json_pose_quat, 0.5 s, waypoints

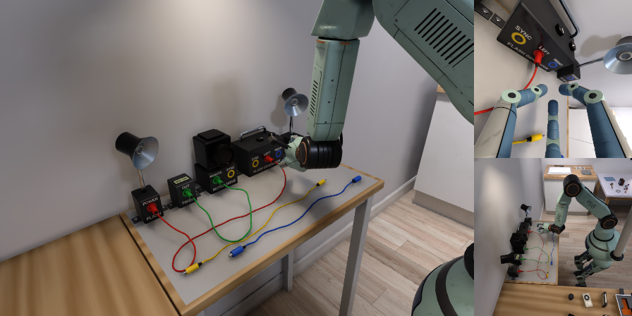R 510 -97 91, 75 -47 -47, -26 -86 44, 23, tips 0 -19 147, 17 10 147, -17 10 146. Base. Camera -32 488 494, 73 -51 -46, -60 -80 -6
{"arm": {"position": [0.510, -0.097, 0.091], "rotation": [0.265, 0.857, -0.013, 0.443], "gripper": 0.023, "thumb": [0.000, -0.019, 0.147], "index": [0.017, 0.010, 0.147], "middle": [-0.017, 0.010, 0.146]}, "base": [0.000, 0.000, 0.000]}

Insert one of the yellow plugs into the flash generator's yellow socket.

{"arm": {"position": [0.483, -0.101, 0.092], "rotation": [0.334, 0.850, -0.263, 0.310], "thumb": [0.000, -0.019, 0.146], "middle": [-0.017, 0.010, 0.147]}}
